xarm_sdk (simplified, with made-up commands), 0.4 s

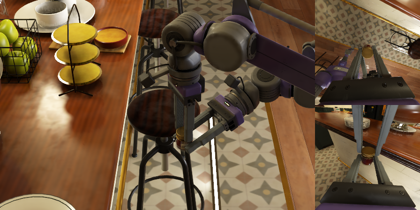R 509 -113 24, 79 52 -32, 54 -84 0, 38. L 511 -112 58, 0 0 -100, 44 -90 0, 35. Camera 511 770 761, 5 -81 -58, -100 -4 -3
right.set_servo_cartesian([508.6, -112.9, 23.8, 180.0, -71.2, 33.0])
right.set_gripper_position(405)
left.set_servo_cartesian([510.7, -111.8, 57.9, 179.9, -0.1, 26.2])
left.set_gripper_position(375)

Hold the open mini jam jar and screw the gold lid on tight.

right.set_servo_cartesian([508.2, -112.2, 23.1, 179.8, -71.1, 34.4])
right.set_gripper_position(5)
left.set_servo_cartesian([510.7, -111.8, 59.1, 179.7, -0.1, 25.1])
left.set_gripper_position(598)
